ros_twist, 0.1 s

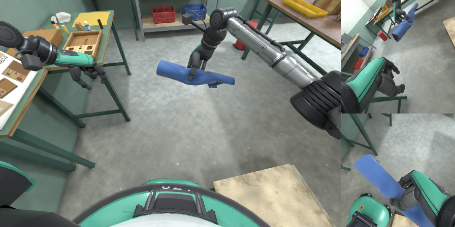R 552 -48 153, -52 23 -82, 85 13 -51, 23, tips 19 19 125, 21 61 127, 4 53 126, -12 53 121, -28 51 110. L 445 303 193, -1 0 -100, -70 72 0, 20, tips 15 -22 124, 16 -72 125, 6 -43 74, -10 -41 66, -21 -39 60. Base. Head 4 52. Camera 112 4 526, 55 4 -84, 6 -100 -1

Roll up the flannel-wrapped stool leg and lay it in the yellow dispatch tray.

right_twist: {linear: {x: 0.000, y: 0.000, z: 0.000}, angular: {x: 0.00, y: 0.00, z: 0.00}}
right_gripper: {position: 0.008}
right_thumb: {thumb_x: 0.000, thumb_y: 0.000, thumb_z: 0.000}
right_index: {index_x: 0.000, index_y: 0.000, index_z: 0.000}
right_middle: {middle_x: 0.000, middle_y: 0.000, middle_z: 0.000}
right_ring: {ring_x: 0.000, ring_y: 0.000, ring_z: 0.000}
right_little: {little_x: 0.000, little_y: 0.000, little_z: 0.000}
left_twist: {linear: {x: 0.000, y: 0.000, z: 0.000}, angular: {x: 0.00, y: 0.00, z: 0.00}}
left_gripper: {position: 0.020}
left_thumb: {thumb_x: 0.000, thumb_y: 0.000, thumb_z: 0.000}
left_index: {index_x: 0.000, index_y: 0.000, index_z: 0.000}
left_middle: {middle_x: 0.000, middle_y: 0.000, middle_z: 0.000}
left_ring: {ring_x: 0.000, ring_y: 0.000, ring_z: 0.000}
left_little: {little_x: 0.000, little_y: 0.000, little_z: 0.000}
cmd_vel: {linear: {x: 0.000, y: 0.000}, angular: {z: 0.00}}
head: {pan: 0.00, tilt: 0.00}
